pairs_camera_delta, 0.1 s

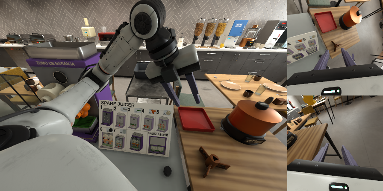R 501 489 266, 82 30 48, -4 88 -48, 56. L 146 17 337, 53 67 52, 81 -21 -55, 52. Base. Head 40 36. Camera 622, 0 -81 -59

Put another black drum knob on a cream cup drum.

R: position x=+0 y=+0 z=+0 | L: position x=-37 y=-11 z=+45 rotation rx=-2.5 ry=-13.5 rz=+5.0 grip=-1 | base forward=+0 left=+0 turn_left=+0.0
